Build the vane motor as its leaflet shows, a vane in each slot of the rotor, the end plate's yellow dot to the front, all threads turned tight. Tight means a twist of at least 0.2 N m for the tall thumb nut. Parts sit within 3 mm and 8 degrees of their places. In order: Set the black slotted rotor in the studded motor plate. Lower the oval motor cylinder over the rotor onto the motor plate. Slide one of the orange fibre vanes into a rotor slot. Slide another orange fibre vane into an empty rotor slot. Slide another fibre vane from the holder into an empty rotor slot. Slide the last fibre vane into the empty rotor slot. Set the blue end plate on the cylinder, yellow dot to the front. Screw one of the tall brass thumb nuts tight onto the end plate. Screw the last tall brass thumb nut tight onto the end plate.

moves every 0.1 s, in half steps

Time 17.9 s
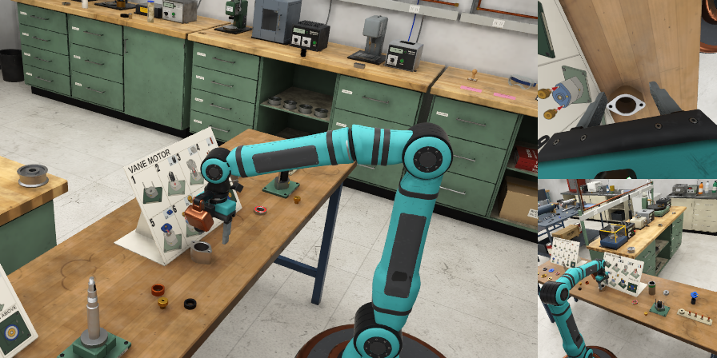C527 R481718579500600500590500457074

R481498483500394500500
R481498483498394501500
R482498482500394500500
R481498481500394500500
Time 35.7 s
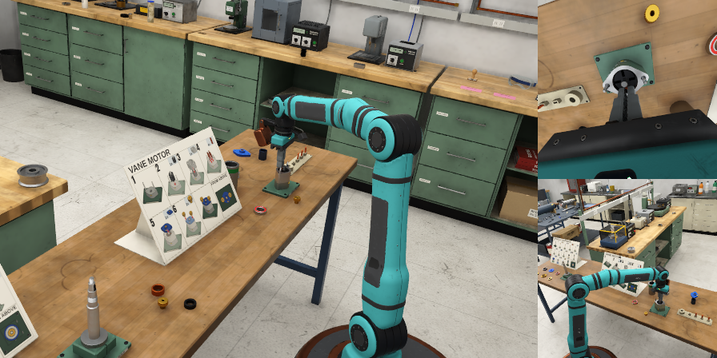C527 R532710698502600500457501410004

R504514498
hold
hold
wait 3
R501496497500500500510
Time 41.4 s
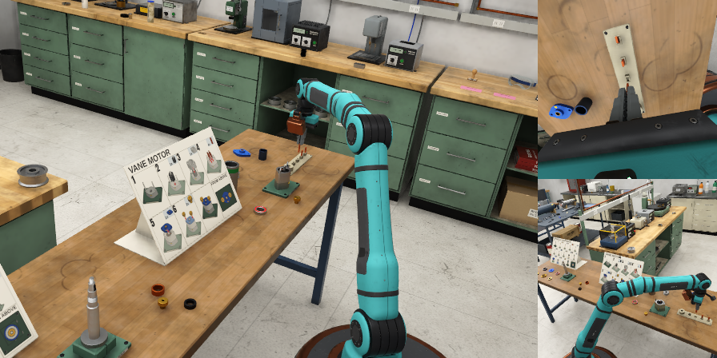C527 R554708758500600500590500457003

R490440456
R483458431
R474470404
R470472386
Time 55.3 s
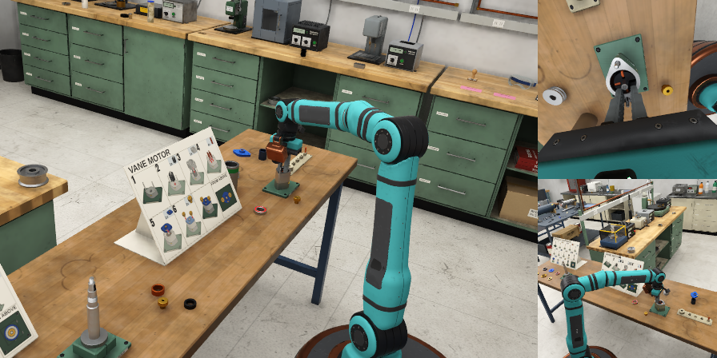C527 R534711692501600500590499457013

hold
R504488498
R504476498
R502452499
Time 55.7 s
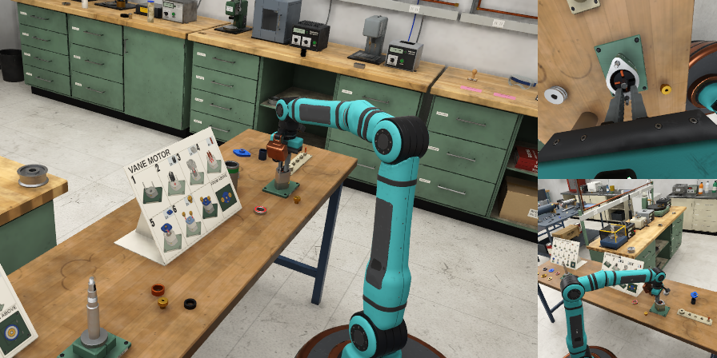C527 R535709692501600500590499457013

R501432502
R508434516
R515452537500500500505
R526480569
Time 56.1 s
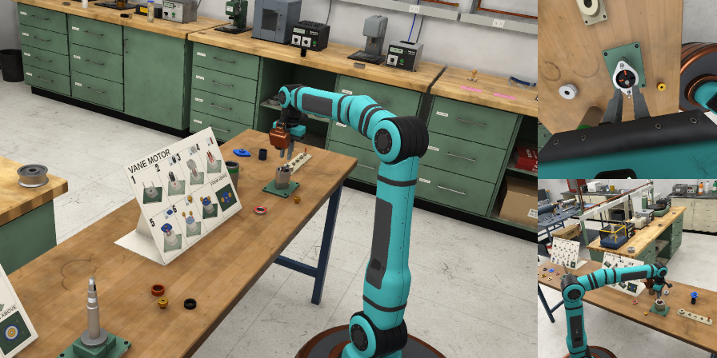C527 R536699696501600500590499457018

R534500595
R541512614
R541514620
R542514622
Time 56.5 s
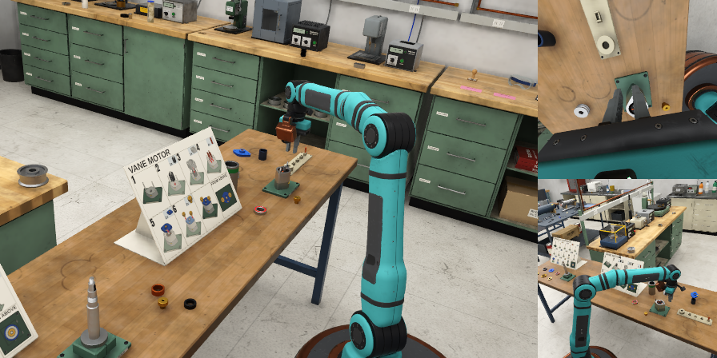C527 R543701717501600499590499457018

R542514622
R544514621
R544514621503500501500
R544514621
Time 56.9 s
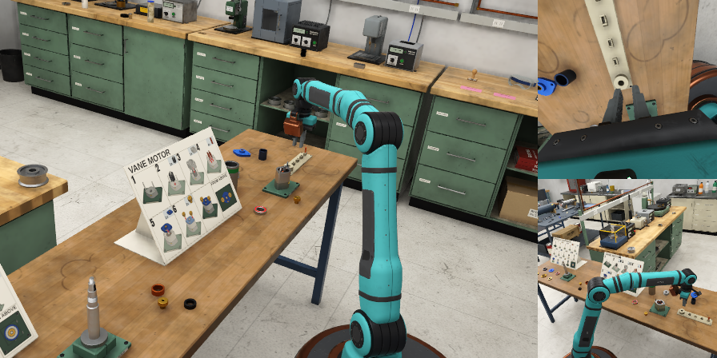C527 R551704740500600500590500457018

R544514621
R542514622
R541514620
R541514615
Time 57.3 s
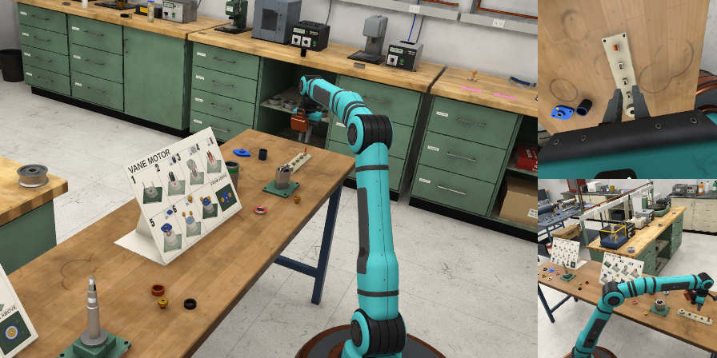C527 R558707763500600500590500457018

R539514605
R529520579
R520528551
R509532523
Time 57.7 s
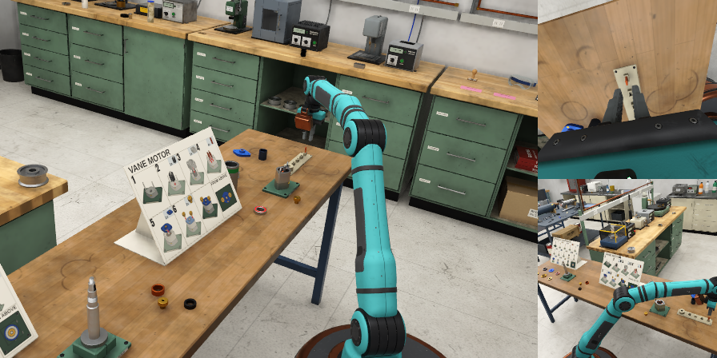C527 R563712777500600500590500457018

R503530507
R502520499
hold
hold
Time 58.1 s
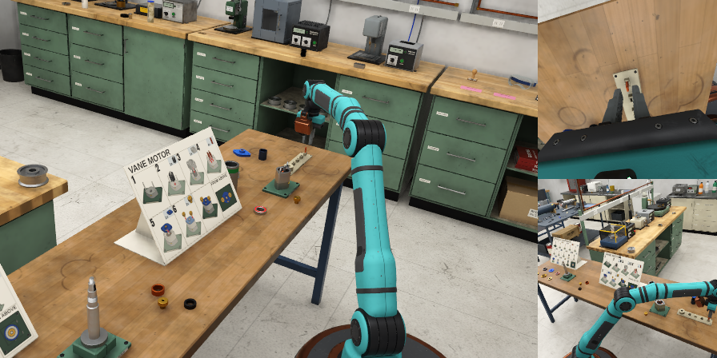C527 R563715777500600500590500457018

R502496499
hold
hold
hold
R501506497
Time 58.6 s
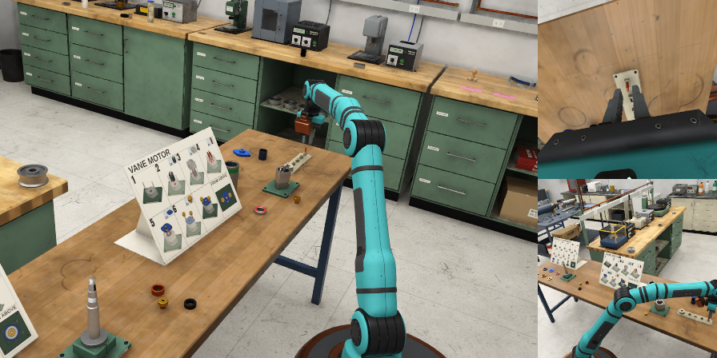C527 R563716777500600500590500457018

R501516497
R499524498
R500524500
R502516499
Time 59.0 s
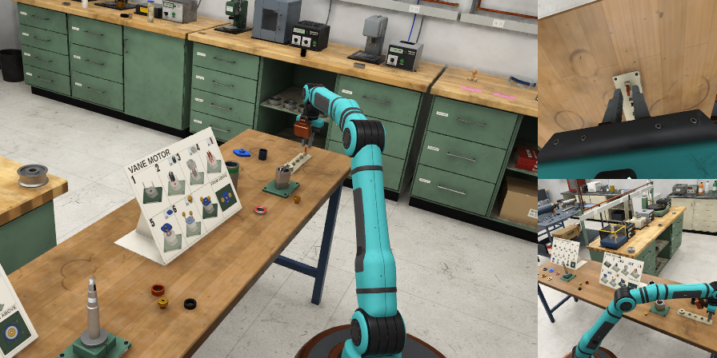C527 R563720777500600500590500457018

hold
hold
R501496497
R501496497500502500482
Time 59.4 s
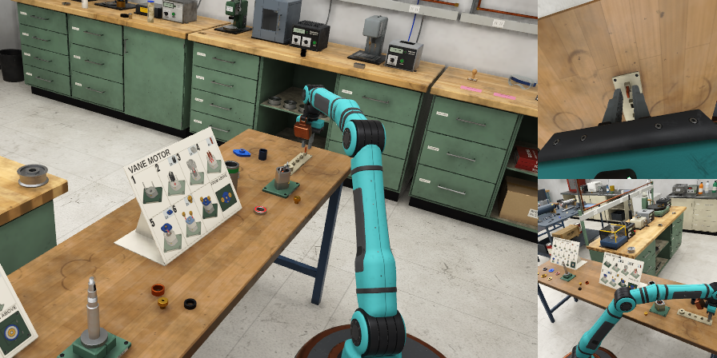C527 R563721777500600500590500457017

hold
hold
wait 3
R501488497
R501476497
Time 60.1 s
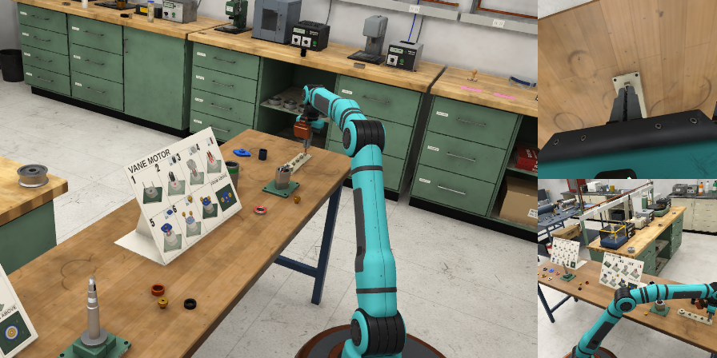C527 R563720777500600500590500456003

R501448497
R501426497
R500414491500502500500
R498420481500508500500
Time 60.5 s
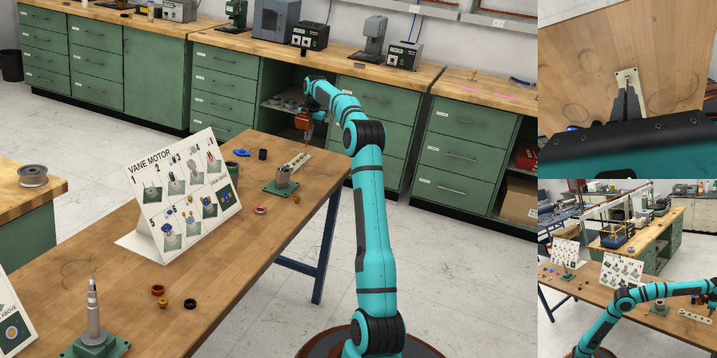C527 R563709777500600500590500456003

R489440454500524500500
R481462427501540502500
R473474398501552502500
R471478383498560501500
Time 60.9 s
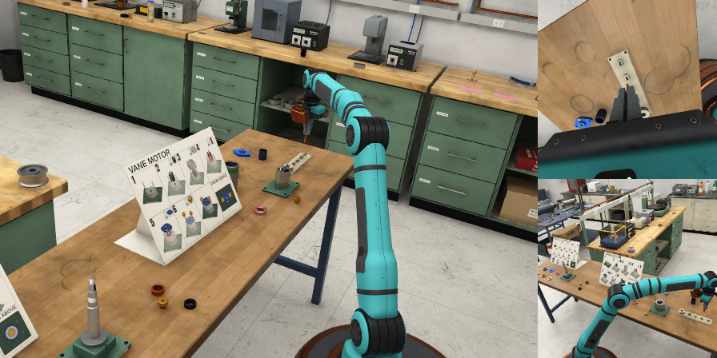C527 R560701766500600501578500438003

R470480376498566501500
R468482375499568501500
R467480374500568500500
R467480373500566500500
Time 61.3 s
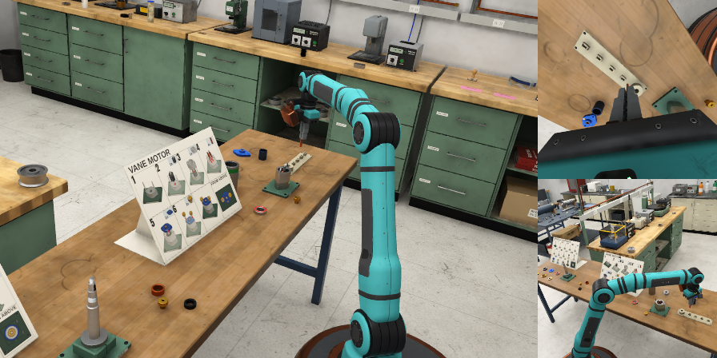C527 R554698743500600500546500411003

R467480373499566502500
R468480374499566502500
R468480375499568502500
R467480375500568500500
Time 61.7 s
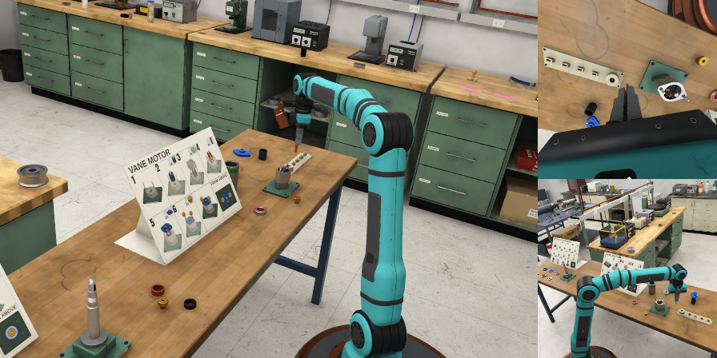C527 R547695720500600500505501400003

R468480376498566500500
R469482382498562500500
R474488401498552502500
R482500426501540502500
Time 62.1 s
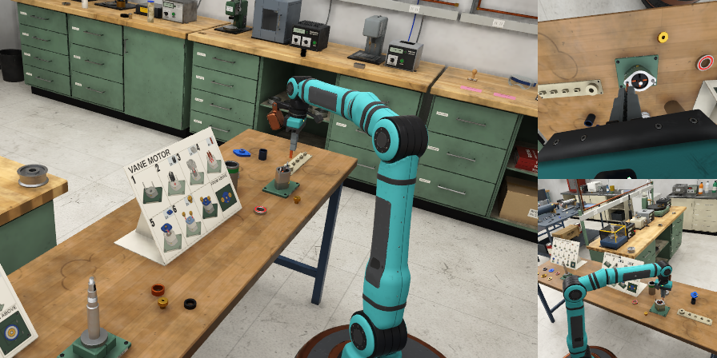C527 R542692699500600500466500406003

R491522457500522500500
R496542480500510500500
R499546494
R501536497
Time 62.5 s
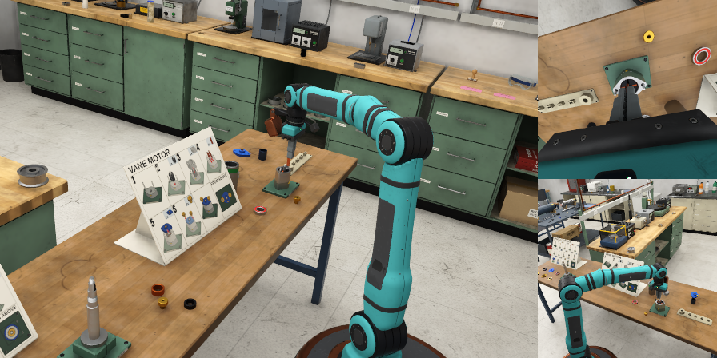C527 R540699694500600500457500410003

R501518497
R501506497
hold
hold
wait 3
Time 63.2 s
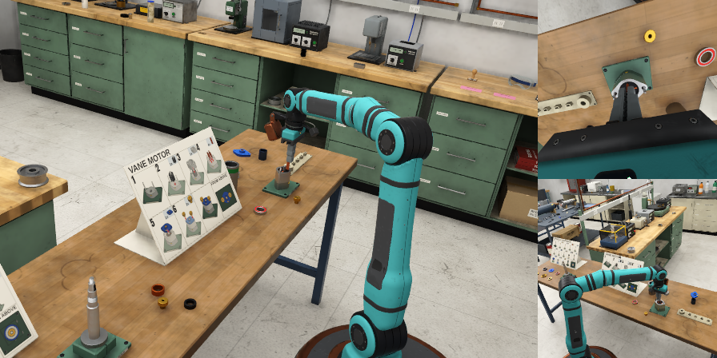C527 R540701694500600500457500410003

R502500499500500500509
R504506498
R504514498
R503522496
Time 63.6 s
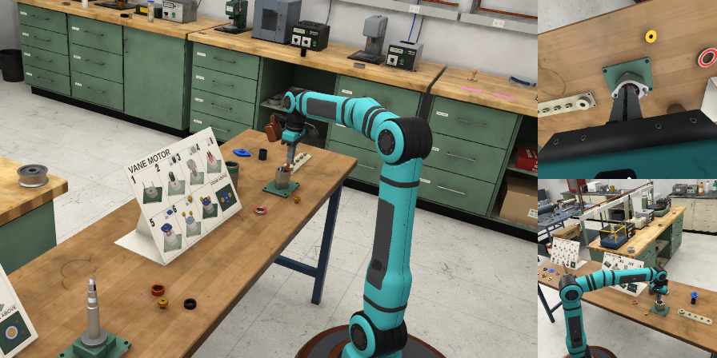C527 R540703694500600500457500410004

R501530497
R502536499500498500509
R502534499
R501524497
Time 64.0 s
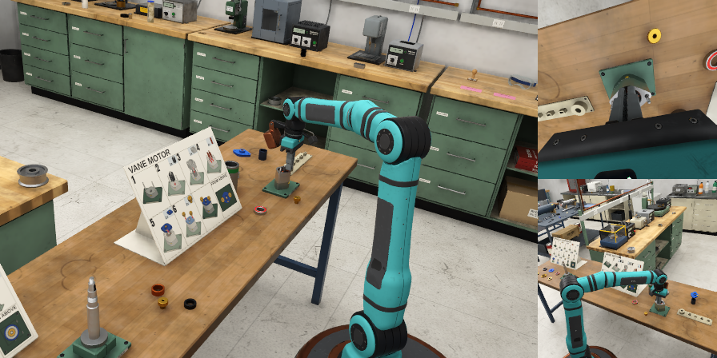C527 R540710694500600500458500409004

R501512497
hold
hold
hold
R501496497500500500510
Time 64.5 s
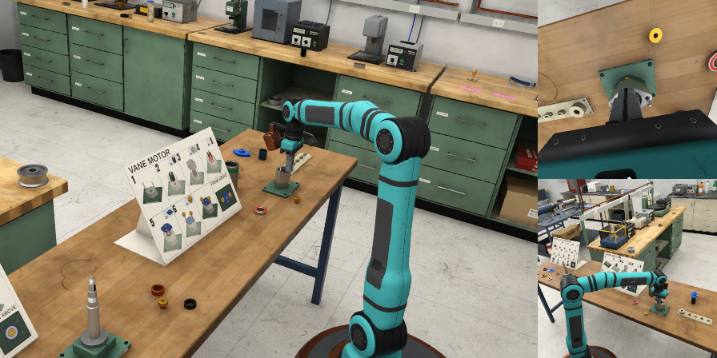C527 R540711694500600500458500409004

R501496497500500500509
hold
hold
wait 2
R502490499
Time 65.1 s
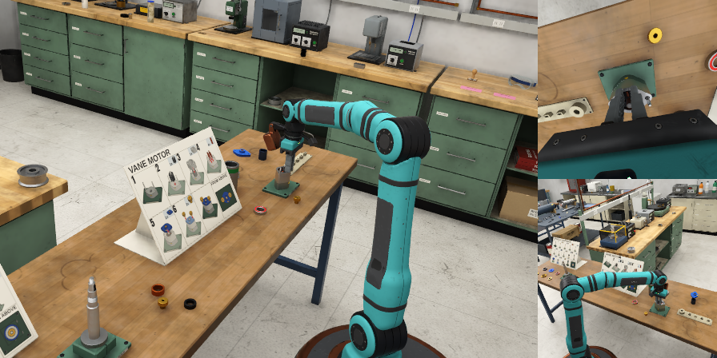C527 R540711694500600500458500409013

R502478499
R502452499
R500432500
R493432512
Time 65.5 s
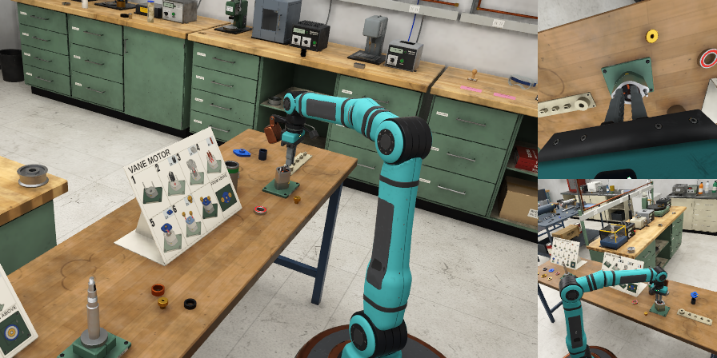C527 R540703694500600500458500409013

R482452528500500500540
R465480558500500500540
R450498581500498500540
R440510599500498500534
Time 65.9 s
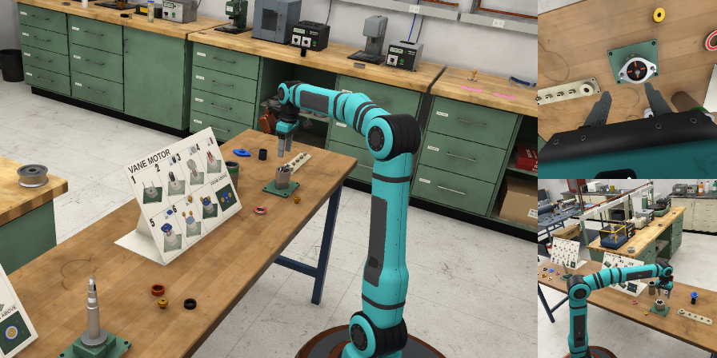C527 R533699706500600500458500409069

R436514605
R435514607501498502500
R434514607
R436516606
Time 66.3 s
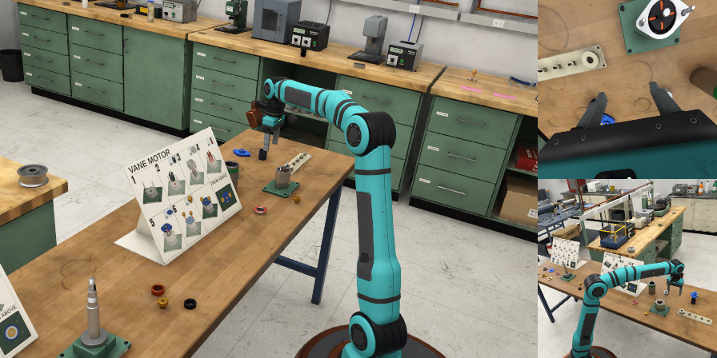C527 R521702726500600499459499409074

R435516606502498499500
R435514606
R433514606
R435514607501498502500
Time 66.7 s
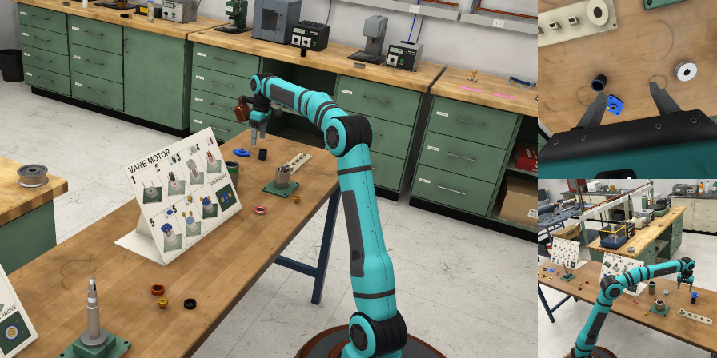C527 R508705746500600500460500408074

R435514605
R438514599
R445514589500498500500
R460522565
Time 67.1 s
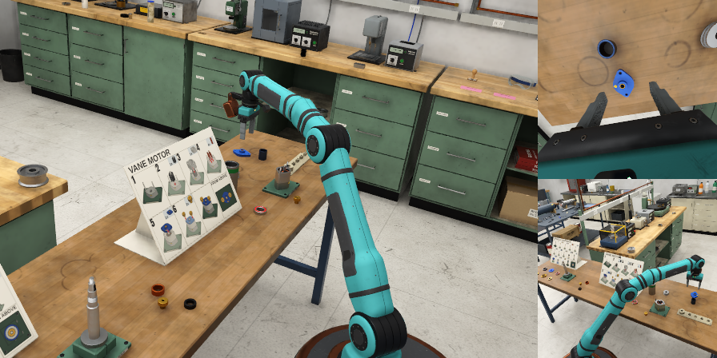C527 R497709764500600499461499408074

R475532539
R489548515
R497560503
R502556499
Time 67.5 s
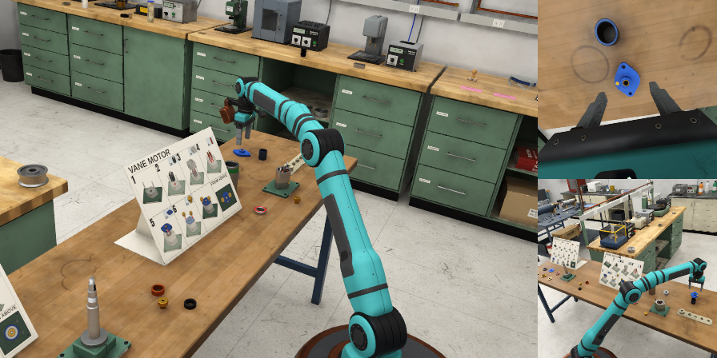C527 R495719767500600499461499408074

R501538497
R501516497
hold
hold
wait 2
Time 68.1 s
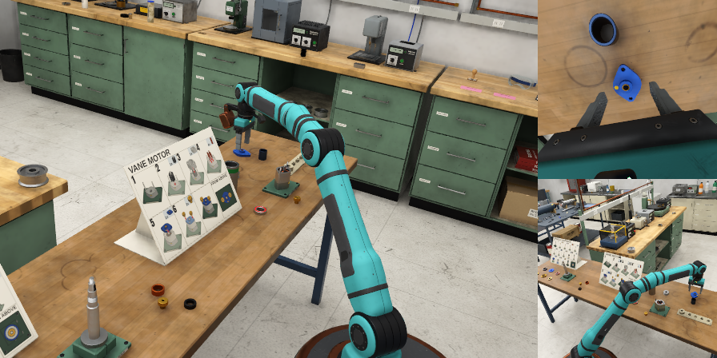C527 R495722767500600499461499408074

R501504497
R501514497
R501528497
R502538499
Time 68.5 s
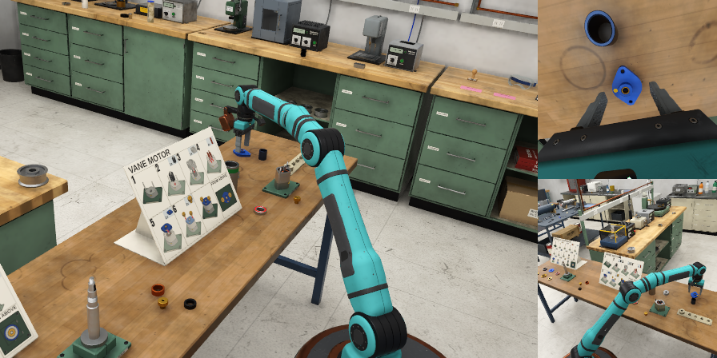C527 R495726767500600499461499408074

R502534499
R501526497
R501510497
R501502497
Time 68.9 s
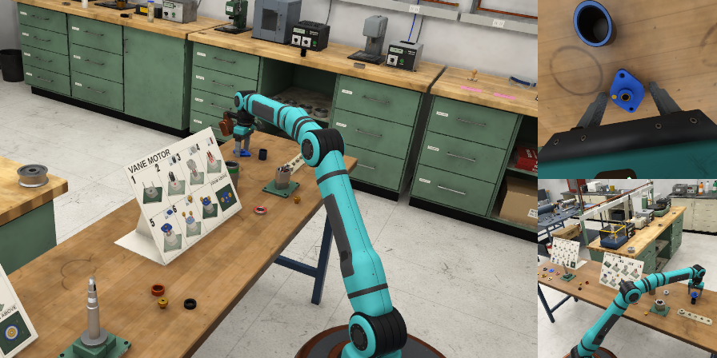C527 R495731767500600499461499408074

hold
R501498497502500499460
R501496497502500499460
R501496497500500500460
R502496499500500500460
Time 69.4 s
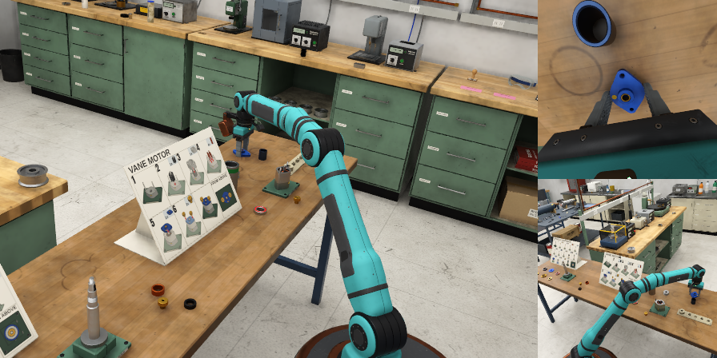C527 R495731767500600500461500408055

R502496499500500500490
R501496497501500502490
R501496497501500502490
hold
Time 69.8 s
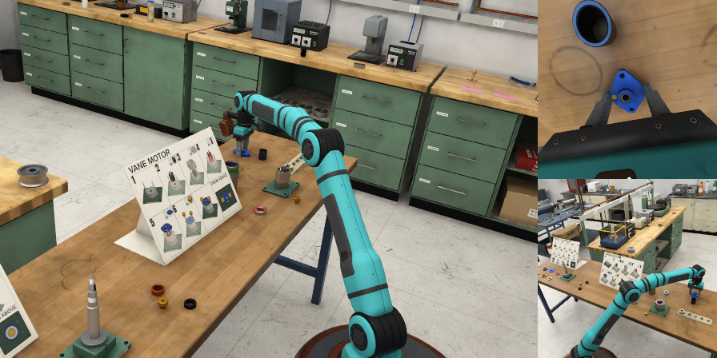C527 R495731767500600500461500408055

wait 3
R501488497
R501474497
R503446497
R503422497
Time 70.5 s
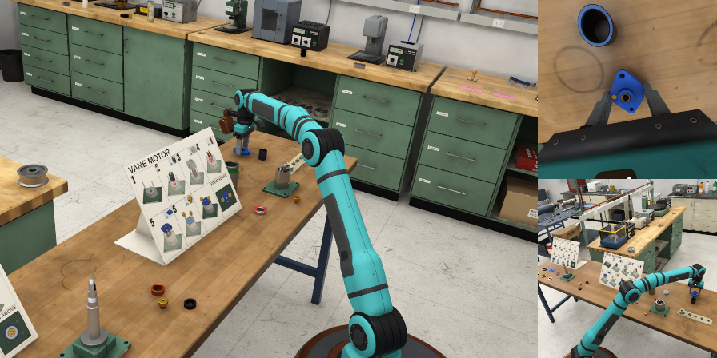C527 R495728767500600500461500408055

R504406494500502500500
R508410488500506500500
R520430465500520500500
R534452442500536500500
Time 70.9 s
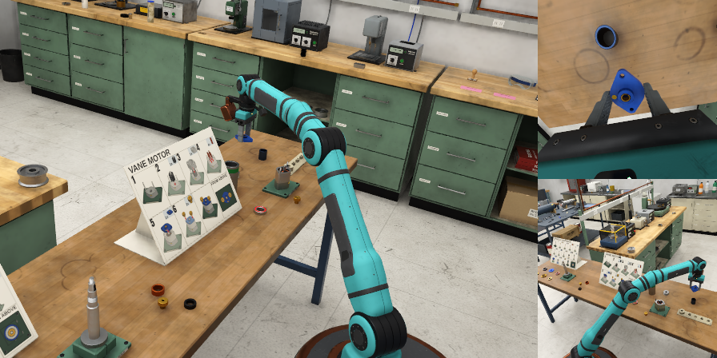C527 R496713765500600500457500410055

R548466415500554500500
R560472398500566500500
R564476388500572500500
R565476386500572500500
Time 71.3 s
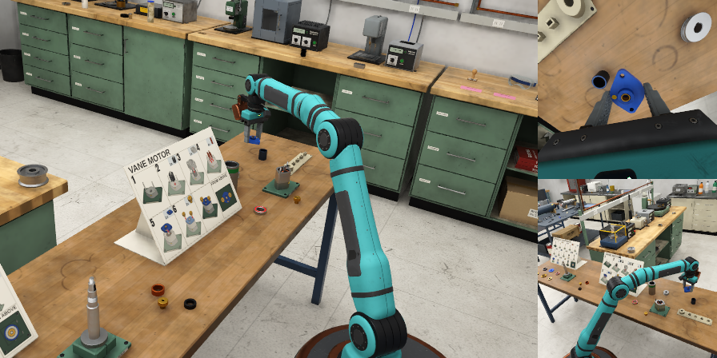C527 R506708748499600500426500432055

R564476385500572500500
R565476386500574500500
R566476386498574499500
R566476387498574499500
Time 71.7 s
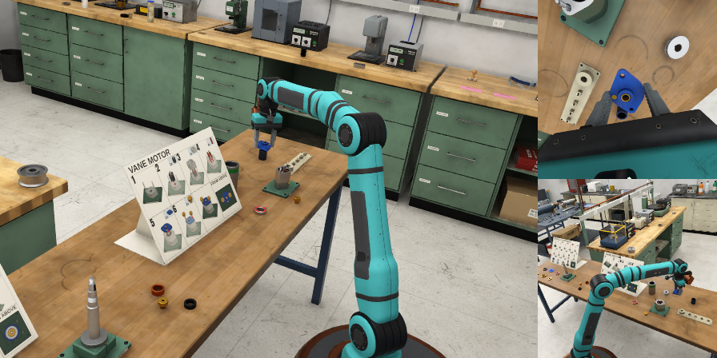C527 R518704728499600501404500473055

R565476385500572500500
R564476387500572500500
R562476390500570500500
R559480399498566500500
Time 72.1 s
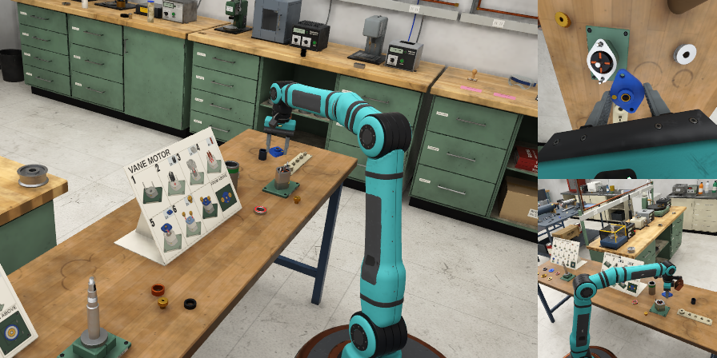C527 R529701707499600501402499519055

R545492424500550498500
R531504449499534498500
R516520474
R506524489
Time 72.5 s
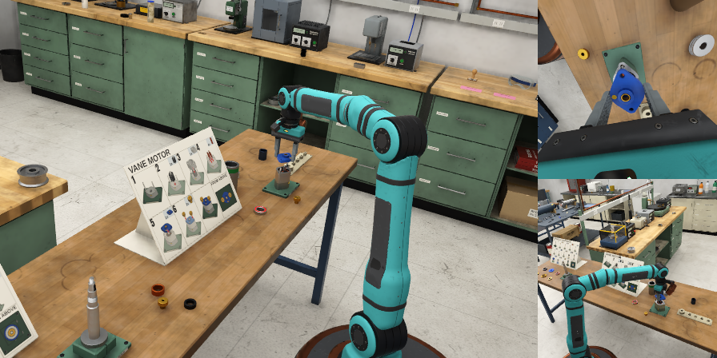C527 R536701696500600501410500543055

R503518496
R501506497
hold
hold
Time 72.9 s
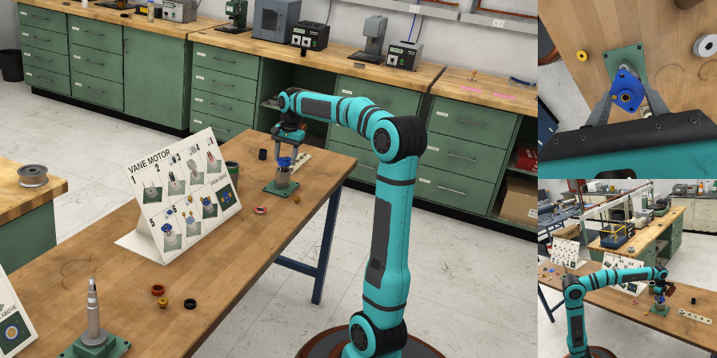C527 R536704696500600500410500543055

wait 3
R502500499
R502504499
R502508499
R501512497498502501500
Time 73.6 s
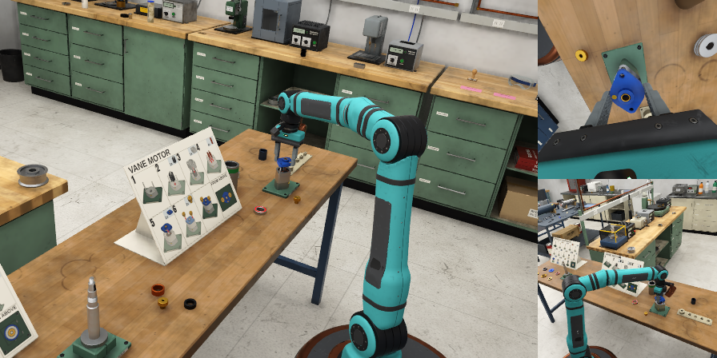C527 R536705696500600500410500543055

R501516497
R502518499
R502518499
R501518497
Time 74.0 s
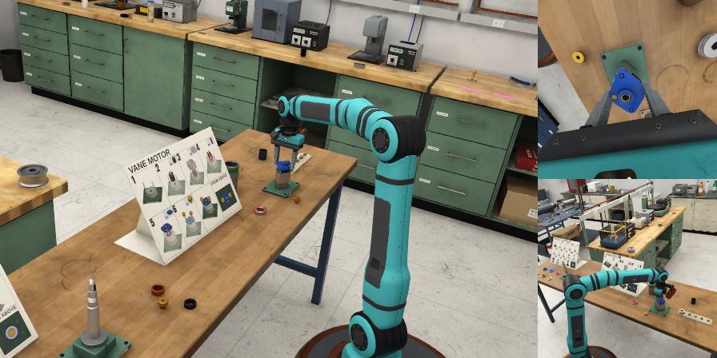C527 R536709696500600499410500544055

R501514497
R501510497
hold
hold
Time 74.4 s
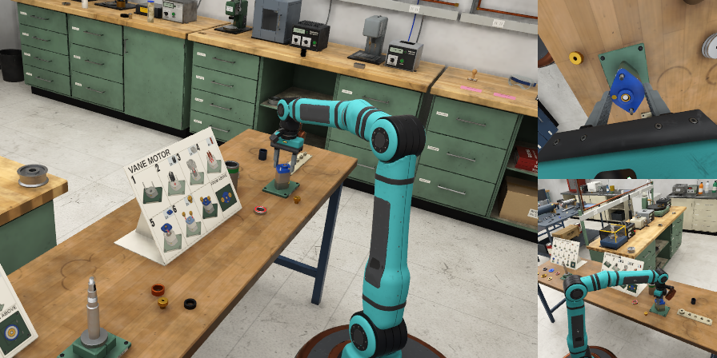C527 R536711696500600500410500544055

hold
R502498499501500502513
hold
hold
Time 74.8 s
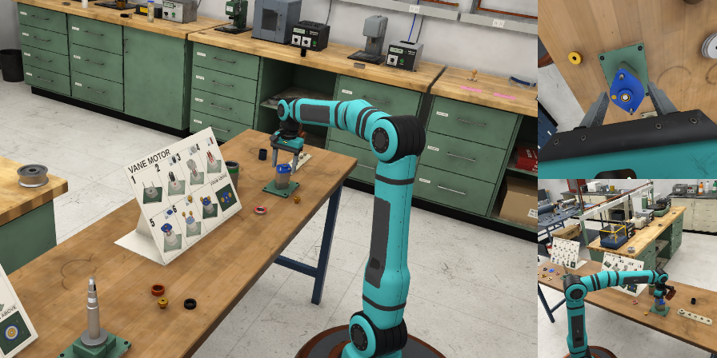C527 R536711696500600500410500544068

hold
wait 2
R503490496
R503478496
R501454497
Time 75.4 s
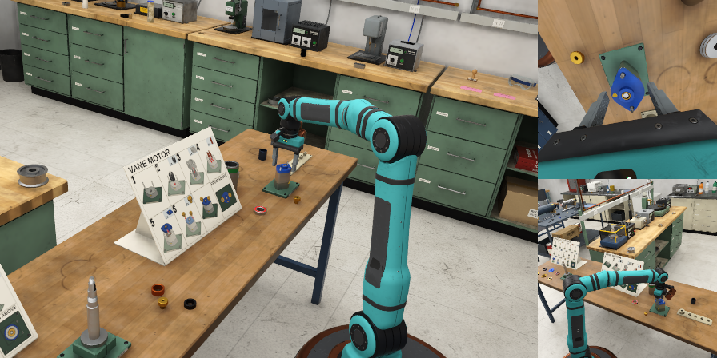C527 R536709696499600500410500544068

R501434497500496500500
R504432494500486500500
R508444485500472500476
R513468475500446500500
